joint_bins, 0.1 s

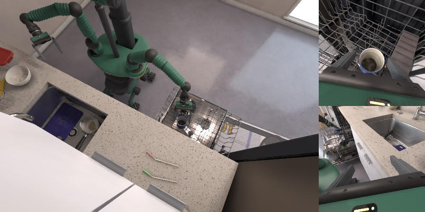R joints 22 -7 -26 101 54 102 66, 372 -244 994, 42 74 -52, 90 -40 16, 110. L joints 72 35 -5 79 52 48 90, 365 755 760, 65 27 -71, 28 -95 -10, 95. Torso joints 308. Base. Camera 752 723 2000, -32 -13 -94, -41 91 1

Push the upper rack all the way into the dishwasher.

128 128 128 128 128 128 128 255 132 125 127 125 127 136 129 198 128 128 128 128
